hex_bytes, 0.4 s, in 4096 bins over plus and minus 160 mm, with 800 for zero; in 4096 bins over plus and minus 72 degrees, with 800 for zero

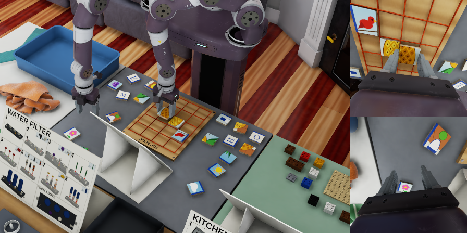R -314 1331 1374, 0 100 0, 94 0 -33, 62. L -3 1336 1397, 0 100 -1, -83 1 55, 50. Base. Camera 1389, 2 70 71, 100 -3 0

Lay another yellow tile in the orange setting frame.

80080080080080080056F8037FA83D800800800828800800800
